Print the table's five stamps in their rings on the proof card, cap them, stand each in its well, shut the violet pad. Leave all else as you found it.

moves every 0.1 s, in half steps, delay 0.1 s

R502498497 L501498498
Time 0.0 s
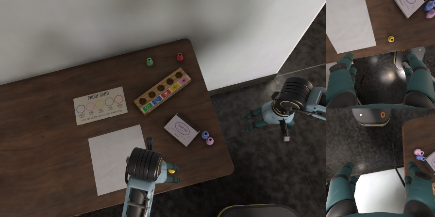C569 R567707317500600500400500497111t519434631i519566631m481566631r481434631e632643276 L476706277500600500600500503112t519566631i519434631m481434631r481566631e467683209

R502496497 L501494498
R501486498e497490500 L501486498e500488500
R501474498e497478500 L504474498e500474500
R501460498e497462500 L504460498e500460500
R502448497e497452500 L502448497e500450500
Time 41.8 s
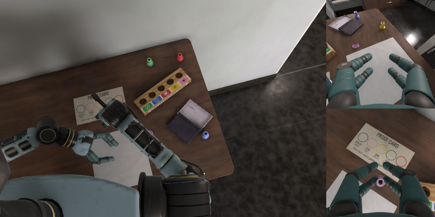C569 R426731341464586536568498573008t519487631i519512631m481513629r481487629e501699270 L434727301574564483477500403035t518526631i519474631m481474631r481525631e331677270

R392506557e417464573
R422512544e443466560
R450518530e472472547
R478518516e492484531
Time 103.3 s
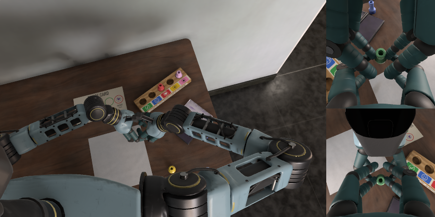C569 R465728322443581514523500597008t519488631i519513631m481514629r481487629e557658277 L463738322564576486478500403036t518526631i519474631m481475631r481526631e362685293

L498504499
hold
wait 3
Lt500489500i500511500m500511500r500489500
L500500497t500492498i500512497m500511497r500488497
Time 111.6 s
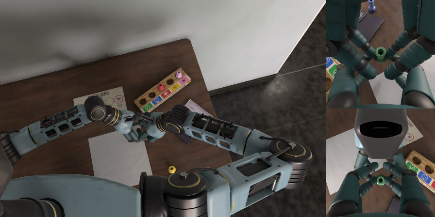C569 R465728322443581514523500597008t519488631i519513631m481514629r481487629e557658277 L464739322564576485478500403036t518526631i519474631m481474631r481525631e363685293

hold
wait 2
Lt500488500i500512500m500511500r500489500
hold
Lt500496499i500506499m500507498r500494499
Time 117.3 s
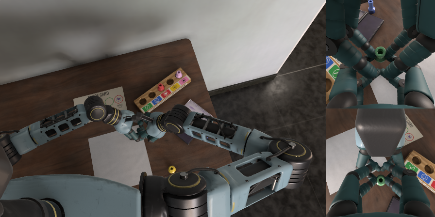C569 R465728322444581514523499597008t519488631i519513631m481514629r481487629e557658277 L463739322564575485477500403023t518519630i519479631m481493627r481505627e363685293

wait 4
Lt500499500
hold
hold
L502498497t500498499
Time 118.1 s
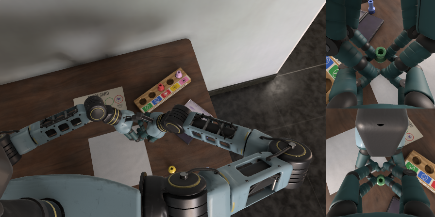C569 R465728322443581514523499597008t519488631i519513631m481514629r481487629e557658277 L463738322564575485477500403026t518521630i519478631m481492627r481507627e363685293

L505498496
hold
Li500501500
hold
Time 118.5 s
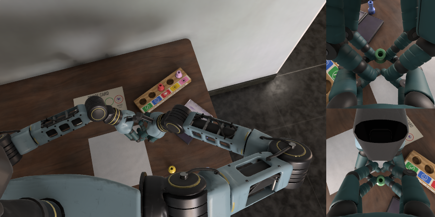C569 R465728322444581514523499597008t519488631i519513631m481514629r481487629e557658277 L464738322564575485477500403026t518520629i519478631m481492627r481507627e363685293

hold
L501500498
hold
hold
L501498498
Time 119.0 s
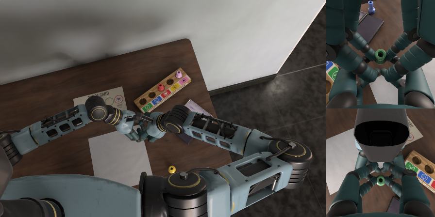C569 R465728322444581514523499597008t519488631i519513631m481514629r481487629e557658277 L464738322564575485477500403026t518520629i519478631m481492627r481507627e363685293

Li500502500
hold
Li500501500
hold
Li500500499
Lt501499500
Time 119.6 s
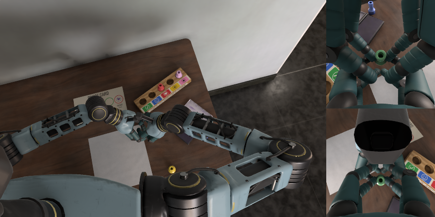C569 R465728322443581514523499597008t519488631i519513631m481514629r481487629e557658277 L465738322564575485477500403025t518520629i519479631m481492627r481507627e364685293

hold
hold
L497500498t500499500
L496500499
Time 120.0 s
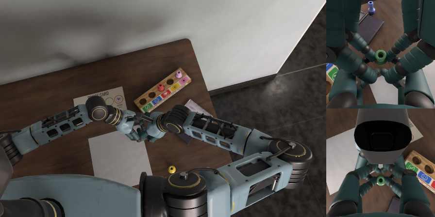C569 R465728322444581514523499597008t519488631i519513631m481514629r481487629e557658277 L465738322564575485477500403025t519520629i519479630m481492627r481507627e364685293

hold
hold
Lt499499500
hold
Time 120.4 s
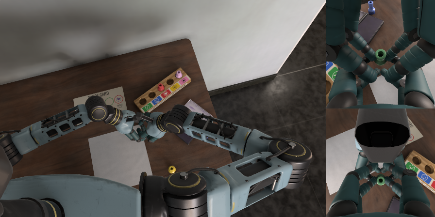C569 R465728322443581514523499597008t519488631i519513631m481514629r481487629e557658277 L464739322564575485477500403025t519520629i519479630m481492627r481507627e363685293

hold
Lt500506501i500495501m500489502r500512502
Lt500508501m500486503r500515503
Lt500509501i500496501m500486503r500515503
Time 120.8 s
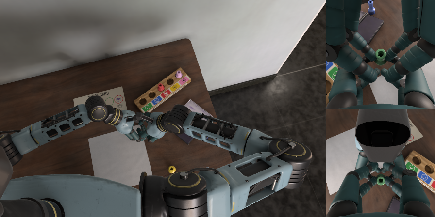C569 R465728322443581514523499597008t519488631i519513631m481514629r481487629e557658277 L464739322564575485477500403027t518521630i519478630m481490627r481509627e363685293

Lt500501501m500490502r500510502
hold
Lr500503501
Lm500498501r500502501
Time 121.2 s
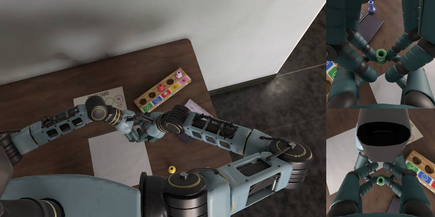C569 R465728322443581514523500597008t519488631i519513631m481514629r481487629e557658277 L464739322564575485477500403036t518526631i519474631m481476630r481524630e363685293

L496498499
L493498500
hold
hold
hold
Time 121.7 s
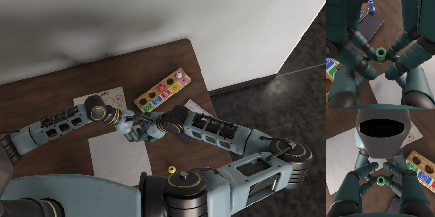C569 R465728322443581514523500597008t519488631i519513631m481514629r481487629e557658277 L464738322564575485477500403035t518526631i519474631m481474631r481526631e363685293

hold
Lt500489500i500511500m500512500r500489500
Lt500492498i500512497m500513497r500487497
Lt500496500i500504500m500504500r500496500
Lt500501500i500499500m500504500r500496500
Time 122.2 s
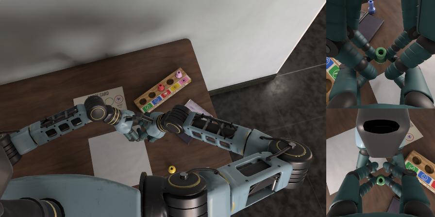C569 R465728322443581514523499597008t519488631i519513631m481514629r481487629e557658277 L464738322564575485477500403024t518520631i519480631m481482631r481519631e363685293

Lt500486495i500520492m500517493r500483493
Lt500473488i500537480m500535480r500466480
Lt500467481i500546468m500540469r500460469
Lt500469482m500530475r500470475
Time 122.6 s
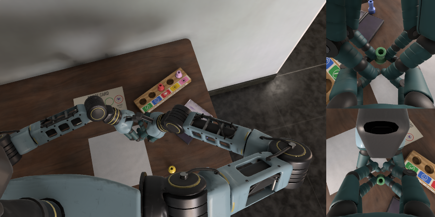C569 R465728322443581514523499597008t519488631i519513631m481514629r481487629e557658277 L464738322564575485477500403021t518518630i519481630m481495626r481506626e363685293

Lt501470483i500544469m500530477r500470477
Lt501471485m500529478r500471478
hold
hold
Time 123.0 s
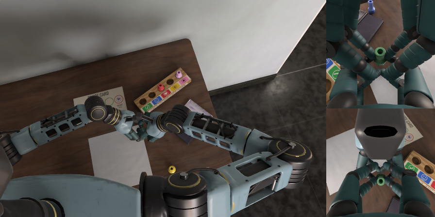C569 R465728322443581514523499597008t519488631i519513631m481514629r481487629e557658277 L464739322564575485477500403019t519517629i519482630m481496626r481505626e363685293

Li500543470
hold
Lt499472485i500543471m500528479r500472479
hold
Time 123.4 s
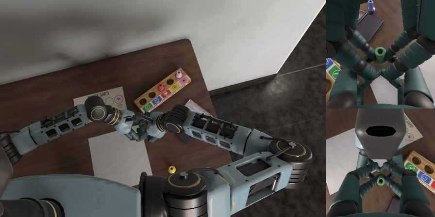C569 R465728322443581514523499597008t519488631i519513631m481514629r481487629e557658277 L464739322564575485477500403019t519517630i519482630m481495626r481505626e363685293

hold
R500494497
R500490497
R500484497
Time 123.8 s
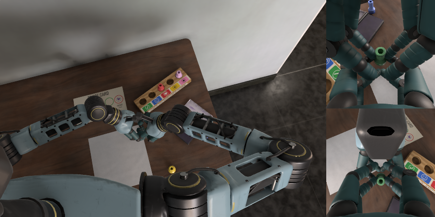C569 R465728322443581514523499597008t519488631i519513631m481514629r481487629e557658277 L464738322564575485477500403019t518517630i519482630m481495626r481505626e363685293

R500482497
R501478498
R501476498
R501476498 Lt501472486i500542472r500472480
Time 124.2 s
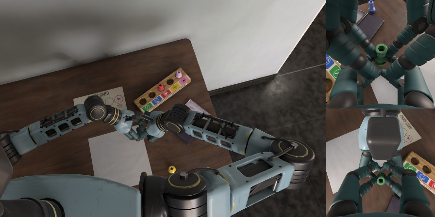C569 R465725322443581514523500597008t519488631i519513631m481514629r481487629e558657276 L464738322564575485477500403019t518517630i519482630m481495626r481505626e363685293

R507478498 L500500497500500503500
R531482496498500499500 L500498497502500514500
R560492493498500496500 L501498496507500528500m500527480
R593510503499500492500 L502498497511500546500e540474543
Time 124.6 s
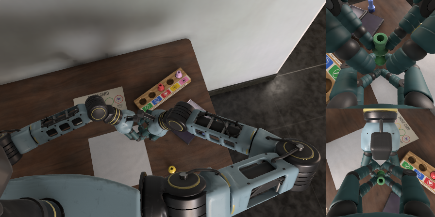C569 R468722322444582513523500597008t519488631i519513631m481514629r481487629e560654275 L464739322561578485477500403019t519517630i519482630m481495626r481505626e363685293

R615528514500500487500 L505498496514500558500
R619540522499500484500 L504498498516500565500t500473486r500473480
R609546525496500485500 L503498500517498568500
R578548519497500488500 L503498500516498562500
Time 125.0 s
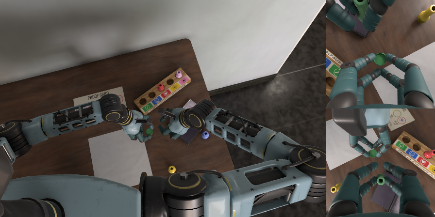C569 R487727324450585513523499597008t519488631i519513631m481514629r481487629e563646269 L464739322532594492477499403019t519517630i519482630m481495626r481505626e372680301

R547548510499500492500 L501500498515500554500
R520540503 L501510498510500537500
R507530500 L500520497506500522500
R501522498 L498520496
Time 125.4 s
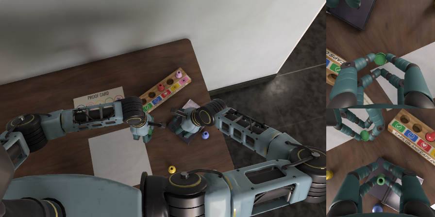C569 R496735326453588512523499597008t519488631i519513631m481514629r481487629e563647269 L464740322503600499477500403019t519517630i519482630m481495626r481505626e387676305

R497518498 L498512496502500504500
R497514498 L500506497
R498514499
hold
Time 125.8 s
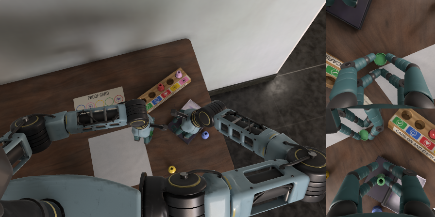C569 R496737326454588512523498597008t519488631i519513631m481514629r481487629e563648269 L464743322500600500478500403019t519517630i519482630m481495626r481505626e390676304

hold
hold
R498508496500500500500m500482492r500515494
hold
Lt499473487i501541472
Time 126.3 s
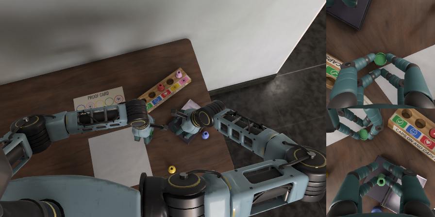C569 R496737326454588512523499597008t519488631i519513631m481515629r481488628e563649270 L464743322500600500478500403019t519517630i519482630m481495626r481505626e390676304

R497504498 L498498499t500486495i501524490m500515492r500485492
R497498498 L498496499t501500500i500500501m500499500r500499500
R497490498 L498494499t500502500i500498500m500498500r500502500
R497482498 L498494499t500504500i500497500m500496500r500504500
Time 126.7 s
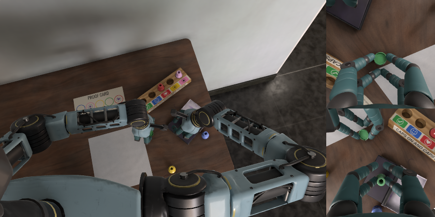C569 R496737326454588512523499597008t519488631i519513631m481514629r481487628e563649270 L464743322500600500477500403023t519519630i519480632m481493627r481506627e390676304

R490464503 L494482495500500497500t500507500i500494499m500489501r500512501
R477444510 L484460491497500490500t500508500i500493499m500486503r500514503
R448438529 L466446479494500475500t500504501i500497500m500486503r500514503
R412452551e474538558 L442448464490500457500m500490503r500510503e364510491
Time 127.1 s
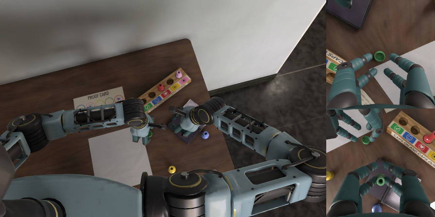C569 R494731328454588512523499597008t519488631i519513631m481514629r481487629e563647269 L463738321503600499477500403036t519526630i519474631m481483629r481517629e388676305

R383472569 L423460449486500442500
R367488577 L412470444482500434500
R361494575 L410476440482500431500m500498500r500502500
R360496570 L413480439482500431500t499500500
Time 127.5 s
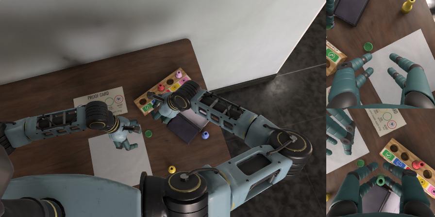C569 R475726339454588511522499597008t519488631i519513631m481514629r481487629e557656281 L451731313536593492477500403036t519526631i519474631m481475631r481525631e361678300

R356498565 L420484443485500436500m500499500r500501500
R353498559 L429486451486500445500
R350500553e377532583 L445490464491500456500
R349500544 L461492476492500467500
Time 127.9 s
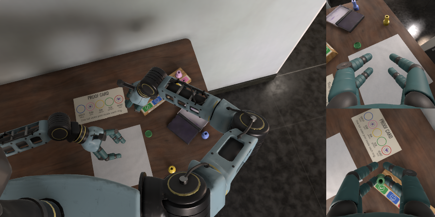C569 R450726351454588511522499597008t519488631i519513631m481514629r481487629e539667298 L438728304566573484477500403036t518526631i519474631m481474631r481526631e336676282

R360512533 L476496485496498479500
R383530522 L489498492
R418544513
R455548506
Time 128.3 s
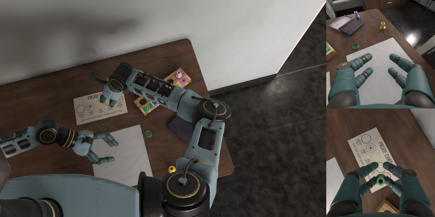C569 R427729357454588511522499597008t519488631i519513631m481514629r481487629e518671308 L434727301575564483478500402036t518526631i519474631m481474631r481526631e329672275

R483538500
R498522499
hold
hold
